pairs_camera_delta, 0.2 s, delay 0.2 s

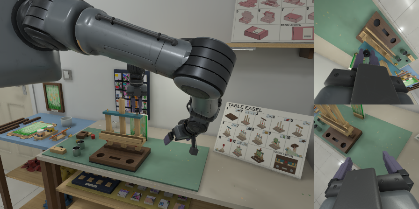R 86 149 900, -29 45 85, 92 -11 37, 94. L -100 23 1048, -1 96 29, -98 4 -18, 21. Base. Camera 605, 0 -96 -29

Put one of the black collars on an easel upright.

R: position x=+0 y=+0 z=+0 | L: position x=-1 y=+12 z=+3 rotation rx=-0.5 ry=+0.0 rz=+0.0 grip=-21 | base forward=+0 left=+0 turn_left=+0.0
